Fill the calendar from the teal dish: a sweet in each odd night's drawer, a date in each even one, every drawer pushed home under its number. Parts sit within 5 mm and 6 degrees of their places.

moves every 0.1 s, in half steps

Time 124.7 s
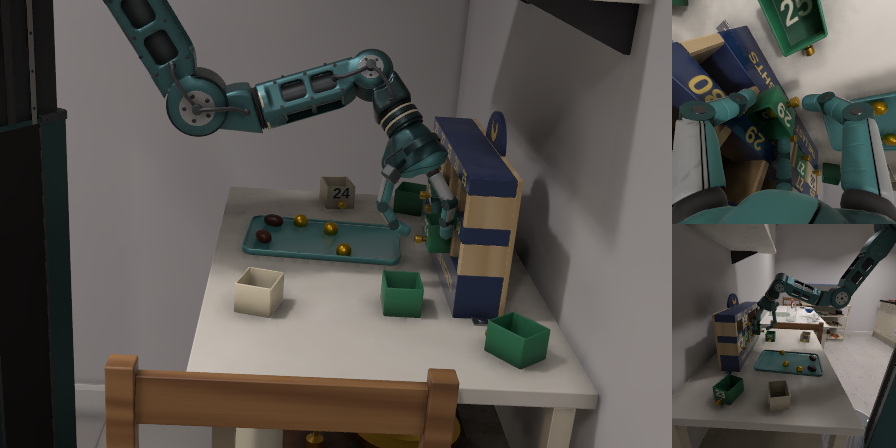C520 R544618578527596504445512582070t500455652i531518651m458524653e454577583

R494500500m502499500
R466500499i504502501m503498500
R440502497i502501500
R443510489497508501500
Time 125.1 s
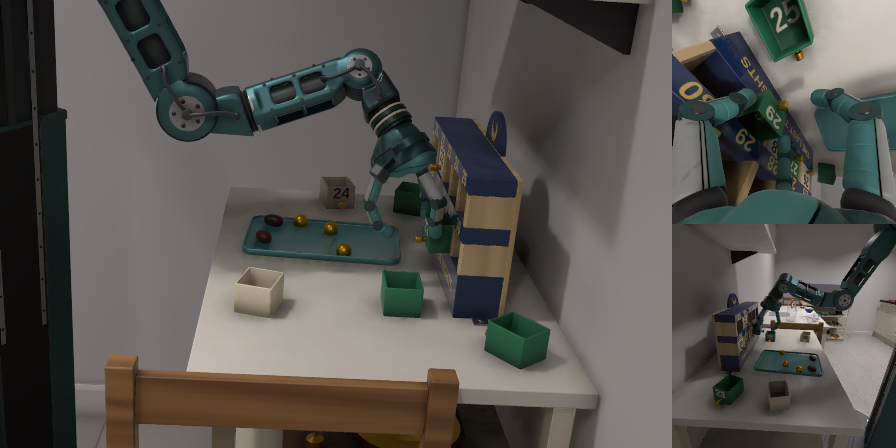C520 R538618578527596504445512582074t500455652i538522653m460523653e448580583

R460520482497516501500
R475526479497522501500
R481528476497520501500
R491522471499514502500
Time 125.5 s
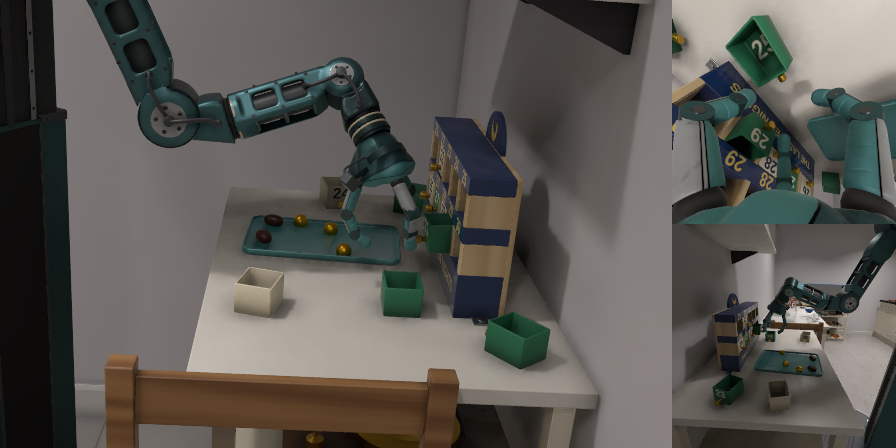C520 R531622574527596499456513589074t500455652i539522652m461523653e443583583

R500516468
R512506477
R522502491
R534500501
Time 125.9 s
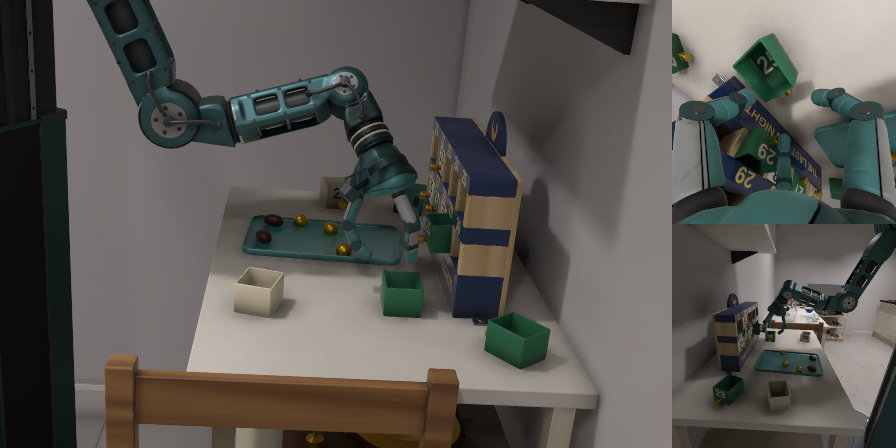C520 R532625569526597499458513590073t500455652i539522652m461523653e445582581

R541498503
R535498501
R525498502
R513498500
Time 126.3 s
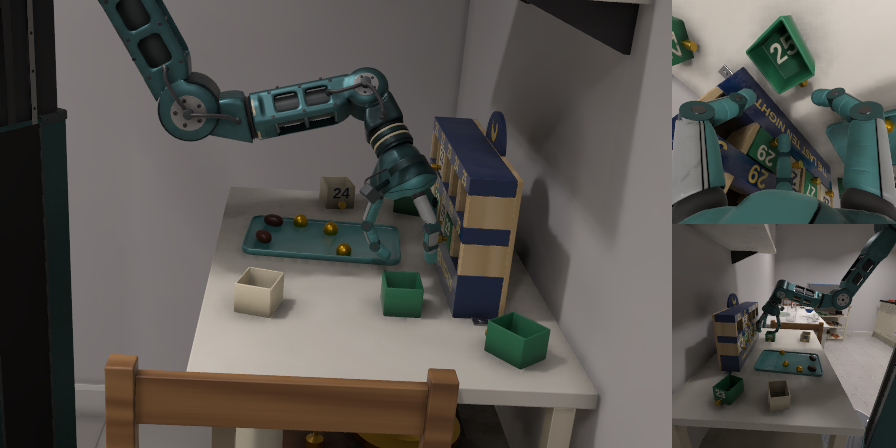C520 R540624570526597498458513590073t500455652i539522652m461522653e452579582

R502500501
R490500499
R482500498
R481500500
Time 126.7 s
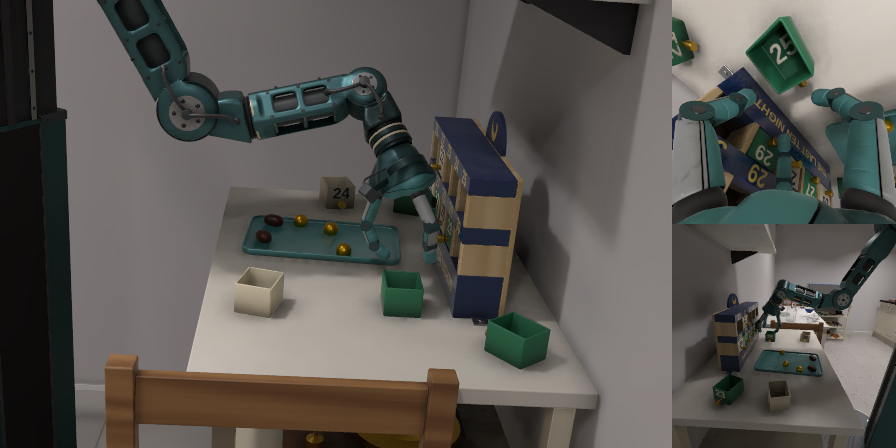C520 R538624570526597498458513590073t500455652i539522652m461522653e450579582

R487500500
R494500500
hold
hold
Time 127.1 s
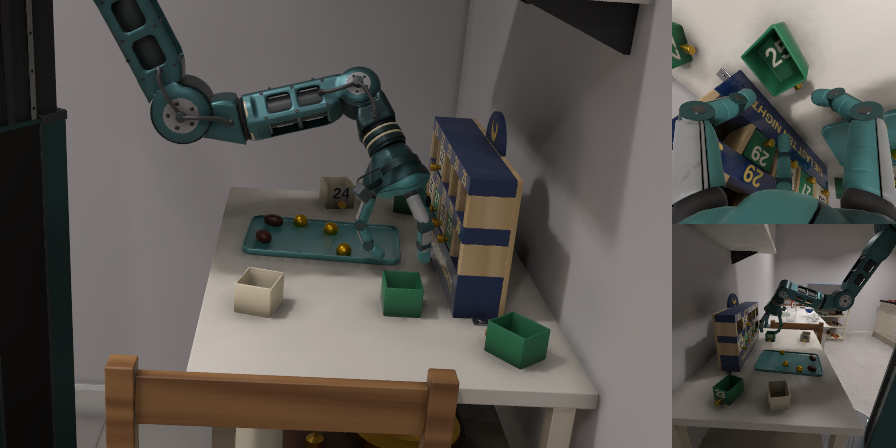C520 R536624570526597498458513590073t500455652i539522652m461522653e449580581

hold
R487502521497496503500t500505500i495497500m505497500
R471502543494494506500t500511500i490494500m510494500
R454504567489490509500t500512500i490494500m511494500
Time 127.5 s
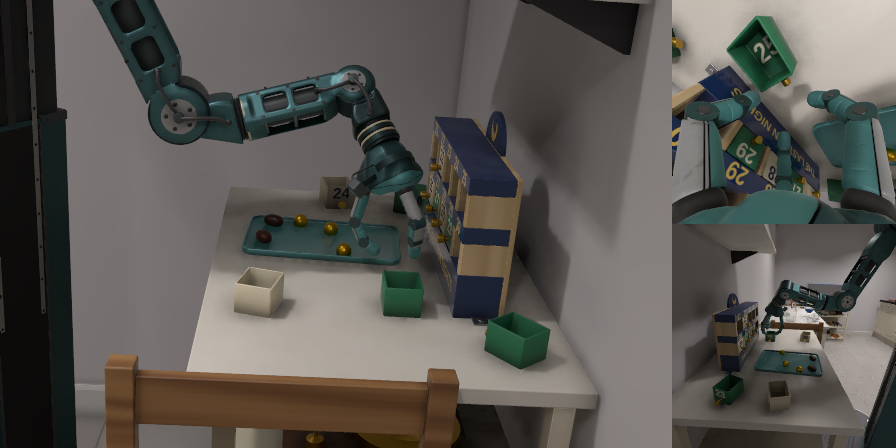C520 R533625575523597496455514588058t500462652i532519652m468519653e447581583

R445504581488488511500t500512500i490494500m511494500
R438508589487486513500t500511500i490494500m510494500
R439510587485488512500t500503499i495497499m505497498
R443512580486488510500t500501500i499499500m502499500
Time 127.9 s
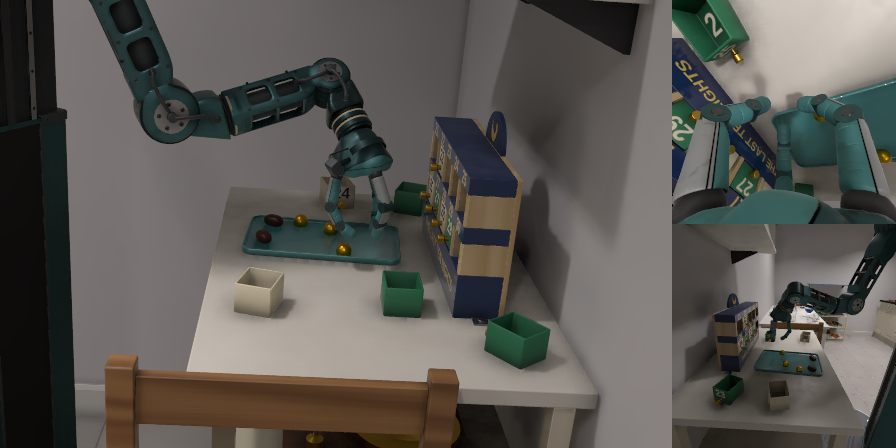C520 R520626593517598488446519582036t500472652i523513652m478513652e441583589

R453512571489488509500t500501500i499500500m501499500
R465512554493492508500t500506499i493496498m507496498
R478510535496494507500t500501500i499499500m501499500
R488506517t500501500i498499500m502499500
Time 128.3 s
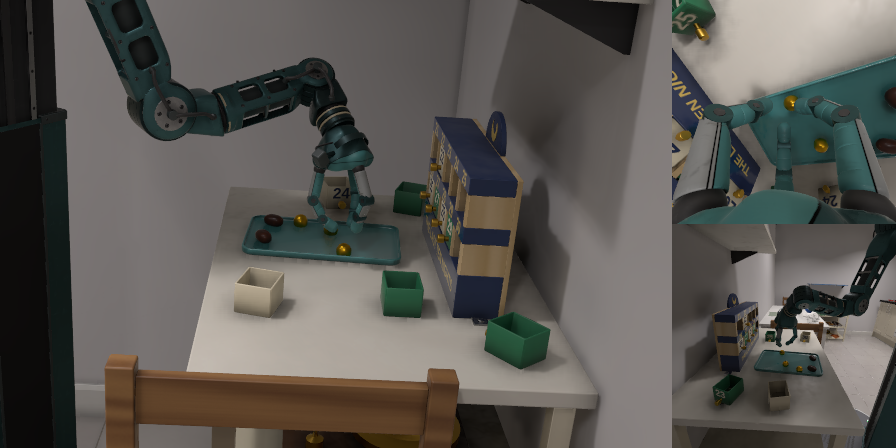C520 R513629603513598483440521578030t500475652i520512651m481511652e438583593

R496502507499498502500t500506498i493496497m507496497
Rt500501500i499500500m501499500
R500500500t500499501i503501501m497502501
hold
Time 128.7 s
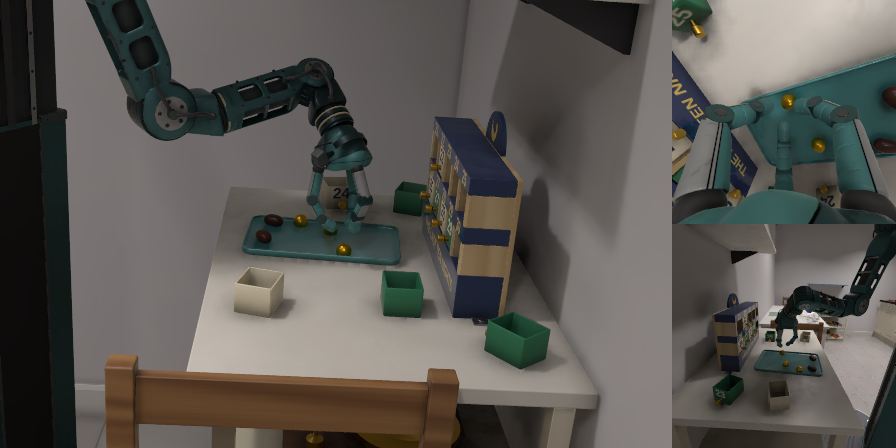C520 R513629603512598483440521577028t500477652i519511652m481511652e438583594

hold
R499520502
R499540502
R499546502
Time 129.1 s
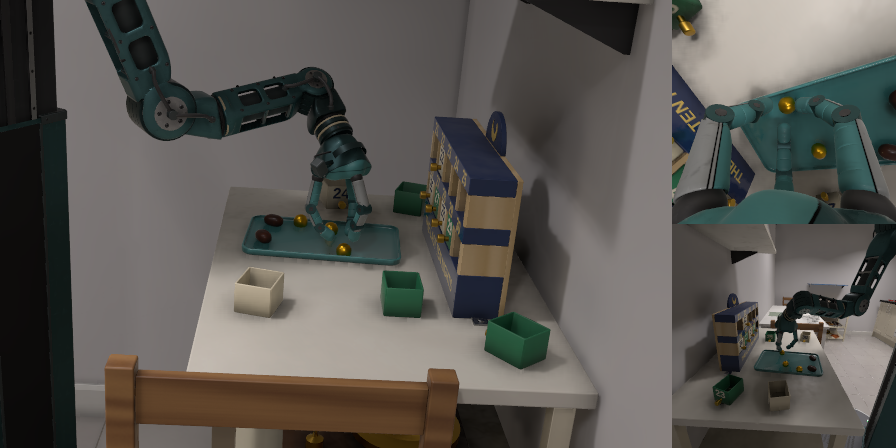C520 R513634603512598483440521577031t500476652i521512652m479512652e438583594

R499538502501500498500
R499528502
R498520499
hold
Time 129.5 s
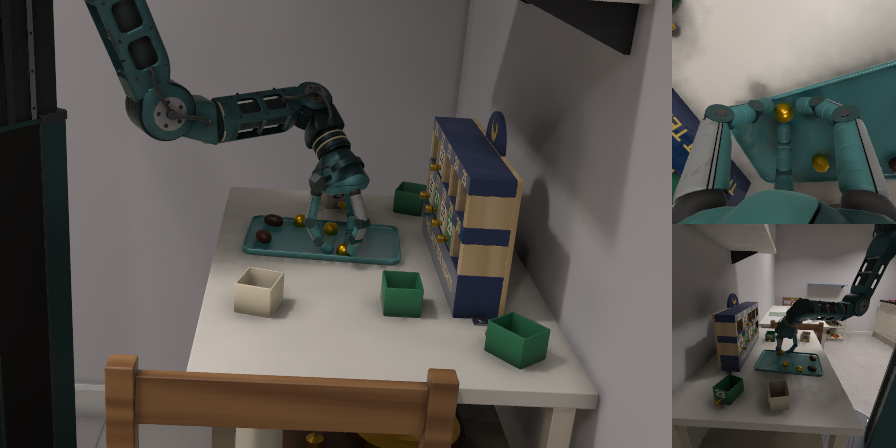C520 R513639604513598484440521578031t500476652i521512652m480512652e438583594

hold
R500502500t500502500i499499500m501499500
Rt500505500i497498500m503498500
hold
Rt500505500i497498501m503498501
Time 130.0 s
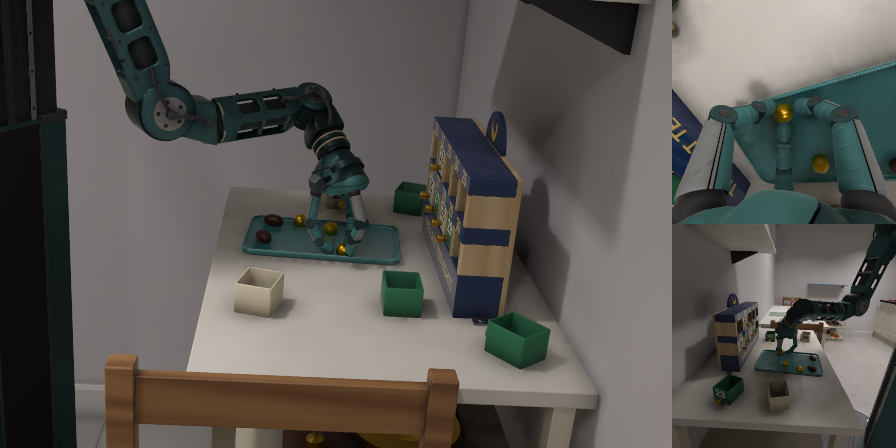C520 R513639604513598484440521578025t500480652i519511652m482511652e438583594

Rt500500501i497498501m503498501
Rt500499500i496498500m499501500
Ri495497500
Rt500505498i497498498m505497498
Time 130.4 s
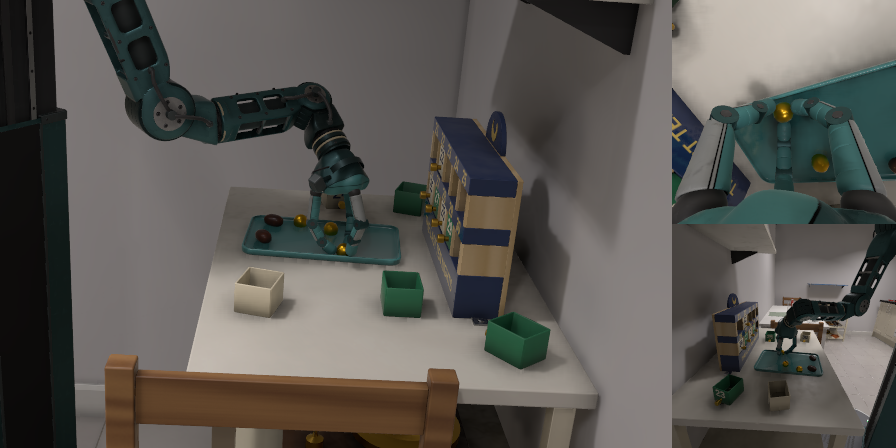C520 R513639604513598484440521578023t500479653i515509653m482511652e438583594

Rt500508497i494496496m509495497
hold
hold
hold
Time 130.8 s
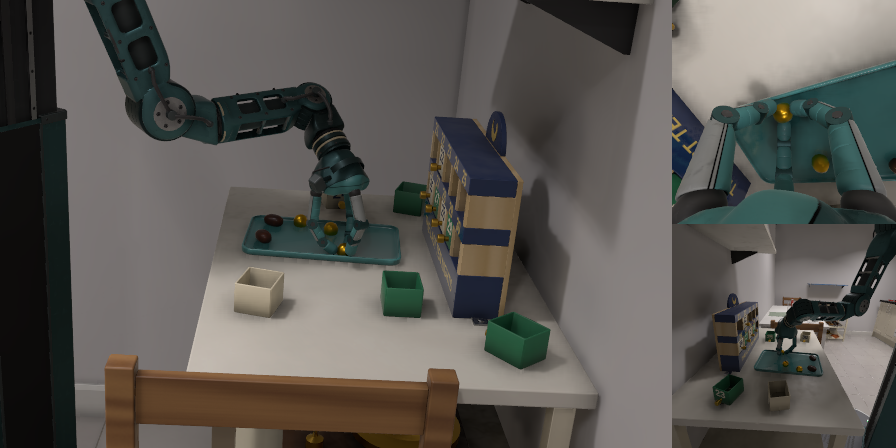C520 R513639604513598484440521578020t500481652i515508652m483510652e438583594

R500482500
R503464492
R519454462503504503500
R534460425508506507500
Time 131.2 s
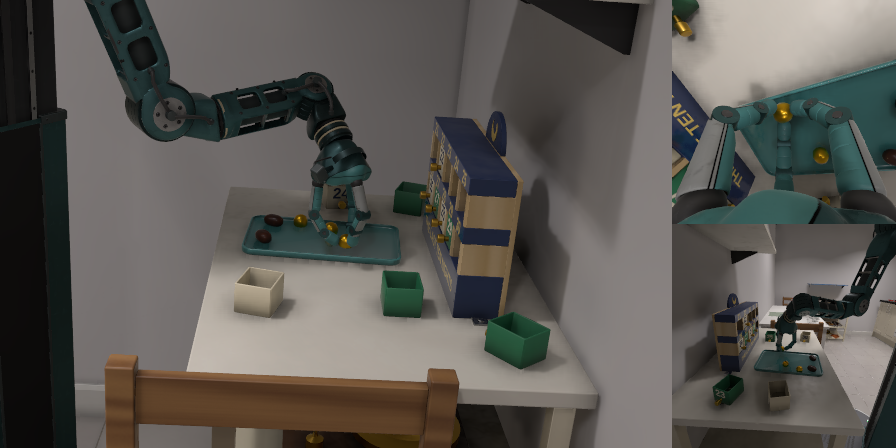C520 R514634601512598484441520578020t500481652i515508652m483510653e438583593

R547464400510508508500
R552470389510508508500
R554474383510508508500
R552478385510508508500
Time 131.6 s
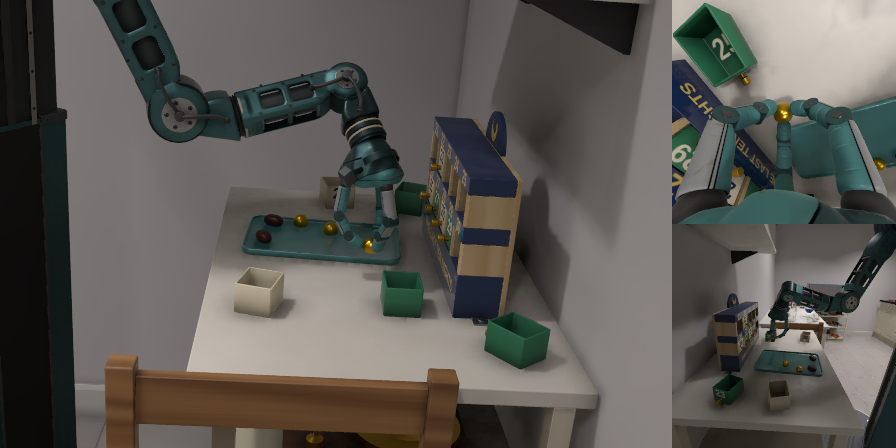C520 R524627579505599492444510582020t500481652i515508652m483510653e447581586

R547484393510506508500i495497498m509496496
R542490409509506505500
R531496432507506504500
R521500456505504504500
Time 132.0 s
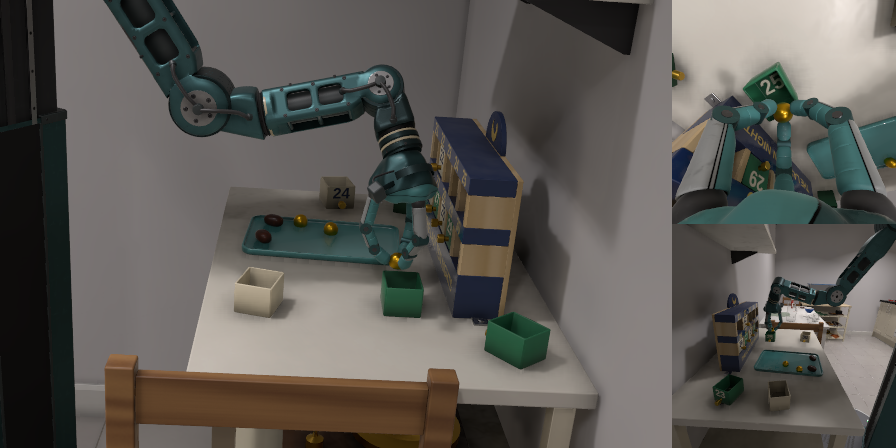C520 R532625560500600498448502585020t500481652i515509652m483510652e457576578

R510502478m509496496
R503500491m509496496
Rm509497496
Rm509497496
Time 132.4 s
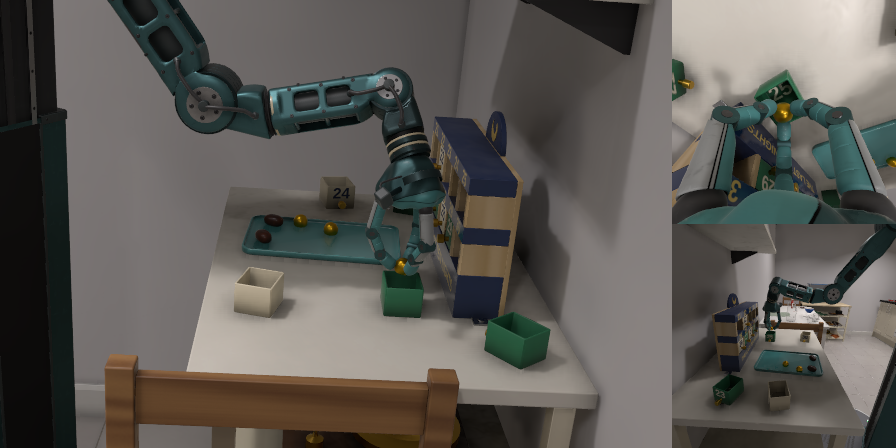C520 R534625557499600499448500586020t500481652i515509652m483510652e459574576

R500500500m509497496
Rm509497496
Rm509497496
Rm509497496
R500502500m509497496
R500516500501500498500m509497496
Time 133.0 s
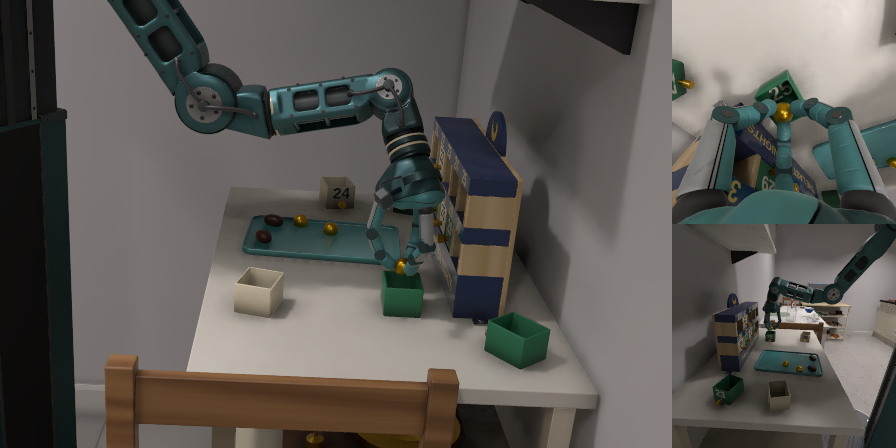C520 R534626557500600499448500586020t500481652i515509652m483510652e459574576

R502528501503500499500m509497496
R502528501m509497496
R502518501t500505498i496498498m507498497
Rt500502499i499499499m502499499
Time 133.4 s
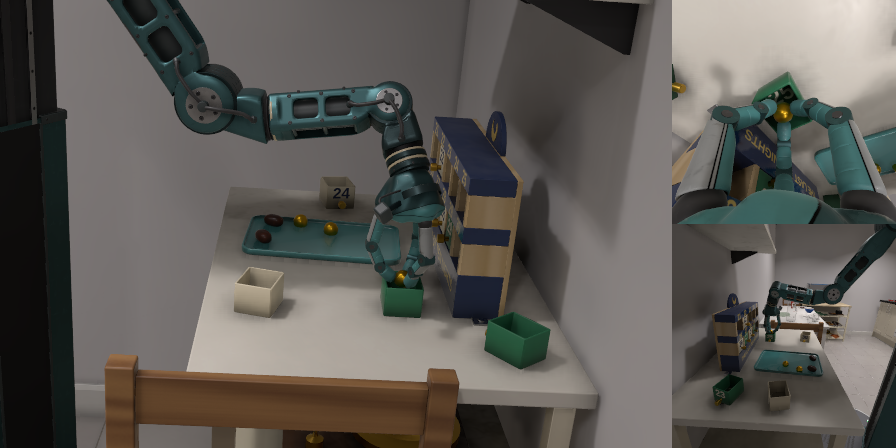C520 R534631557500600500448500586021t500481652i515509652m483510652e459574576

Rt500499500i501500500m499500500
Rt500499500i501501500
Rt500498500i502501500m499501500
Rt500498500i502501500m498501500
